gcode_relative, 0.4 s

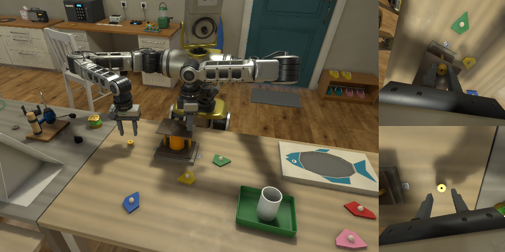R 344 -219 65, 0 1 -100, 23 -97 -1, 45. L 344 37 149, 0 0 -100, 96 27 0, 25. Base. Camera 1050 196 659, -79 -18 -58, -23 97 1

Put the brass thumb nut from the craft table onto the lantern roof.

T2 G91 G1 X0.0 Y0.0 Z0.0 A-0.3 B0.0 C-48.0 S0.0
